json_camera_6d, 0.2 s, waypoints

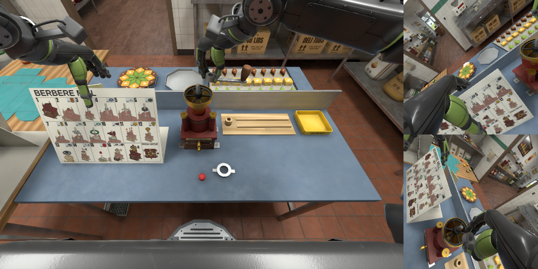R 23 -170 462, -1 57 82, -68 -60 42, 19, tips 15 28 124, 24 61 125, 6 63 125, -10 43 56, -22 42 51. L -273 -124 424, 0 58 81, 0 81 -58, 96, tips 15 12 123, 21 -106 124, 4 -106 125, -13 -107 122, -28 -104 102. Base. Head 0 54. Camera 616, 0 -58 -81
{"right": {"position": [0.023, -0.170, 0.462], "rotation": [-0.735, 0.554, -0.392, -0.679, -0.605, 0.417], "gripper": 0.019, "thumb": [0.015, 0.028, 0.124], "index": [0.024, 0.061, 0.125], "middle": [0.006, 0.063, 0.125], "ring": [-0.010, 0.043, 0.056], "little": [-0.022, 0.042, 0.051]}, "left": {"position": [-0.273, -0.124, 0.424], "rotation": [1.000, 0.000, 0.000, 0.000, 0.813, -0.582], "gripper": 0.096, "thumb": [0.015, 0.012, 0.123], "index": [0.021, -0.106, 0.124], "middle": [0.004, -0.106, 0.125], "ring": [-0.013, -0.107, 0.122], "little": [-0.028, -0.104, 0.102]}, "base": [0.000, 0.000, 0.000], "head": [0.002, 0.949]}

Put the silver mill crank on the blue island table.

{"right": {"position": [0.104, -0.115, 0.477], "rotation": [-0.746, 0.543, -0.385, -0.665, -0.612, 0.427], "gripper": 0.004, "thumb": [0.019, 0.059, 0.112], "index": [0.021, 0.046, 0.119], "middle": [0.006, 0.049, 0.119], "ring": [-0.010, 0.043, 0.056], "little": [-0.021, 0.041, 0.052]}, "left": {"position": [-0.272, -0.124, 0.423], "rotation": [1.000, 0.002, 0.002, 0.000, 0.814, -0.581], "gripper": 0.096, "thumb": [0.015, 0.012, 0.123], "index": [0.021, -0.106, 0.124], "middle": [0.004, -0.106, 0.125], "ring": [-0.013, -0.107, 0.122], "little": [-0.028, -0.104, 0.102]}, "base": [0.000, 0.000, 0.000], "head": [-0.002, 0.949]}
